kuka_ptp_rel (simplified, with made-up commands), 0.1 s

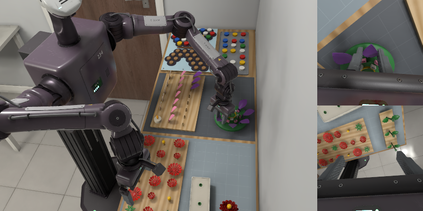R joints -23 135 28 112 -71 36 138, 441 -309 378, 0 0 -100, 0 -100 0, 110. L joints 78 39 -104 70 -67 1 5, 536 265 63, -3 -3 -100, -89 46 2, 30. Torso joints 797. Base. Camera 756 -654 1191, -35 59 -73, 91 40 -11

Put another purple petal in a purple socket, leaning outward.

L: PTP_REL {A1 -0.15, A2 -0.02, A3 -0.03, A4 -0.14, A5 0.16, A6 -0.02, A7 -0.11}
L: GRIP(26.2)
